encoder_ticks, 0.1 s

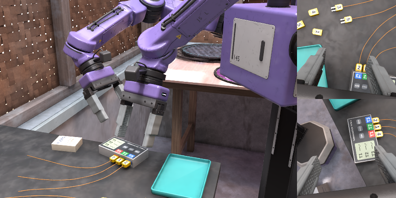R joints 106 13 56 63 4 -88 108, 540 1 101, -36 49 -79, 81 59 0, 94. L joints 145 12 27 110 96 56 87, 535 183 111, 35 25 -90, 59 -81 0, 70. Torso joints 672. Camera 684 780 437, -27 -89 -36, -96 30 0
3257,2201,2689,2761,2096,1044,3274,94,3698,2188,2361,3296,3140,2682,3036,70,672

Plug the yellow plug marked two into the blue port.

done
